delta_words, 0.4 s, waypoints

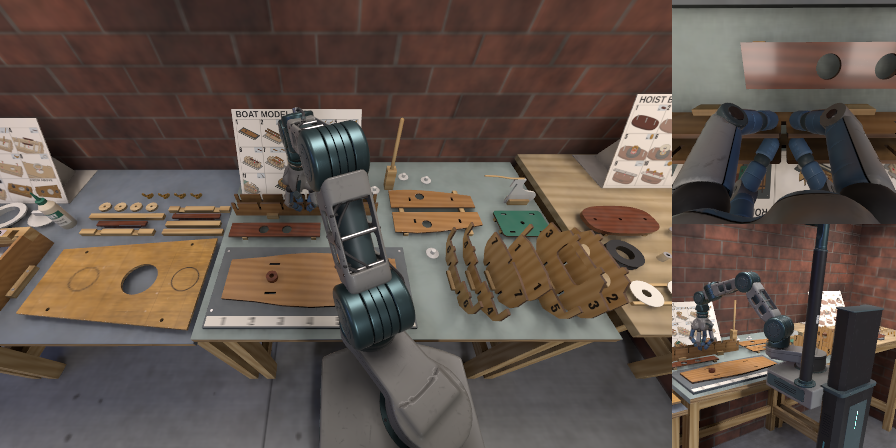R -102 638 594, 0 100 0, -70 0 71, 26, tips 0 -23 157, 22 0 157, 0 22 157, -22 0 157. Base. Head 0 52. Camera 665, 0 78 62, 100 0 0

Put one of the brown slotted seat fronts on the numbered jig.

R down 10 tipaway 0 open 1t500500501i500500500m500500500r500500500 B500500500
